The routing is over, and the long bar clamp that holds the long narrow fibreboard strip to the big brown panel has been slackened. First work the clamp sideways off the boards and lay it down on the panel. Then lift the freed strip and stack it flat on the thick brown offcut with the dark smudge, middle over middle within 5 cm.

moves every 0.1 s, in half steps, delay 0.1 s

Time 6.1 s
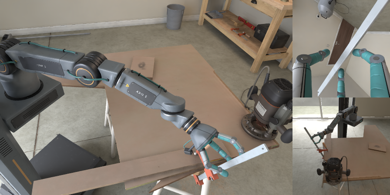C542 R571643335570527434571482568066t500459647i536520646m464520646e456606402

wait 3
R498496502
R498494502
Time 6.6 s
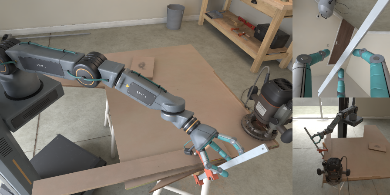C542 R571643335570527434571482568066t500459647i536520646m464520646e456606402

hold
hold
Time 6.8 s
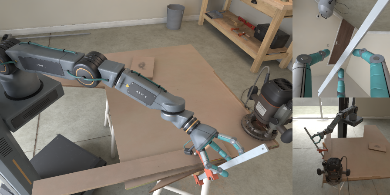C542 R571643335570527434571482568066t500459647i536520646m464520646e456605402

hold
Rt500513500i489494500m511494500
Rt500509504i493496503m507496503
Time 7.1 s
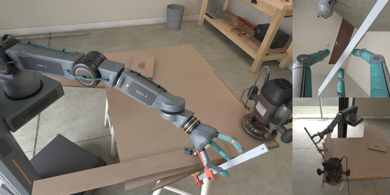C542 R571643335570527434571482568062t500461647i534519646m466519646e456605402

Rt500519497i492496502m508496502
Rt500522494i491495500m509495500
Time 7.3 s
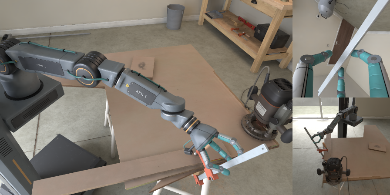C542 R571643335570527434571482568050t500468649i529517648m471517648e456605402

Rt500524492i488493499m512493499
Rt500519493i488493498m512493498
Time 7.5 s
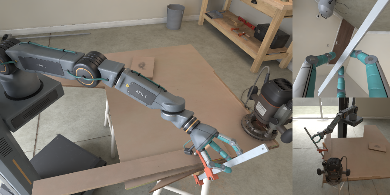C542 R571643335570527434571482568033t500483644i525514648m476514648e456605402

Rt500518493i489493498m511493498
Rt500516493i488493496m512493496
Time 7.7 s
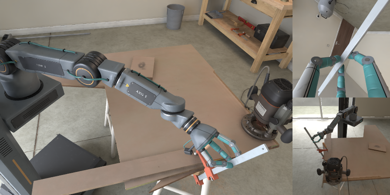C542 R571643335570527434571482568016t500494641i517511648m483511648e456605402

Rt500515494i488492495m511492495
Rt500516493i491491496m509491496
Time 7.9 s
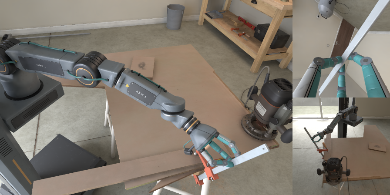C542 R571643335570527434571482568013t500496641i515513648m485513648e456605402

Rt500517492i493490497m507490497
Rt500516491i494489497m506490497
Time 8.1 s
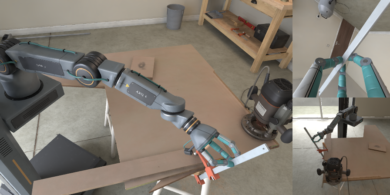C542 R571643335570527434571482568013t500498643i515514648m485514648e456605402

Ri494488496m506489496
hold
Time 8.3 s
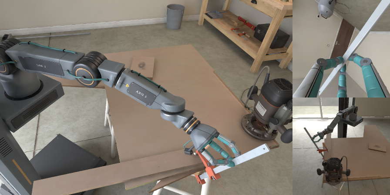C542 R571643335570527434571482568013t500498643i515514649m485514649e456605402

R497496506498500500500
R495492507496500499500
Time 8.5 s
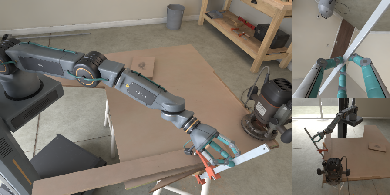C542 R571643335570527434571482568013t500498643i515514649m485514649e456605402

R493486515490498498500
R490478523484498497500
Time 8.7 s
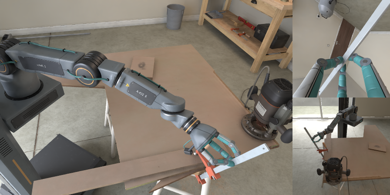C542 R571642335570526433571483568013t500498643i515515649m485514649e456604403

R486470530478498498500
R485462538472496497500
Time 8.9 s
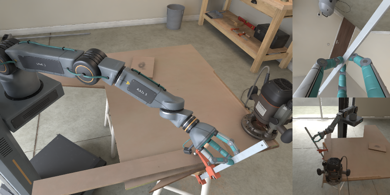C542 R570641337570523433571485569013t500498643i515515649m485514649e456600404

R485456538470496497500
R484454532470496495500
